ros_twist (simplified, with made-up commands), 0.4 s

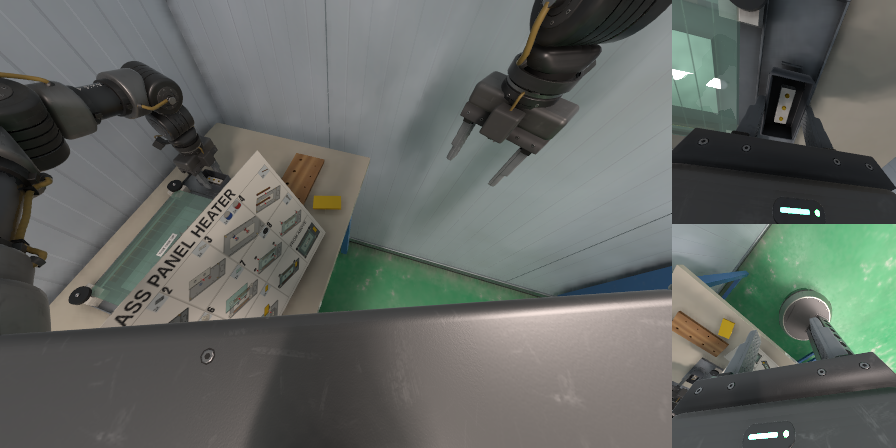R 376 -257 1172, 0 0 -100, -78 -63 0, 70. L 624 359 900, 0 -1 -100, 93 -38 0, 49. Base. Camera 116 -4 1452, 49 -3 -87, -6 -100 0

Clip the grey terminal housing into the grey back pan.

right_twist: {linear: {x: 0.000, y: 0.000, z: 0.000}, angular: {x: 0.00, y: 0.00, z: 0.00}}
right_gripper: {position: 0.070}
left_twist: {linear: {x: 0.002, y: 0.002, z: -0.030}, angular: {x: 0.00, y: 0.00, z: 0.00}}
left_gripper: {position: 0.039}
cmd_vel: {linear: {x: 0.000, y: 0.000}, angular: {z: 0.000}}
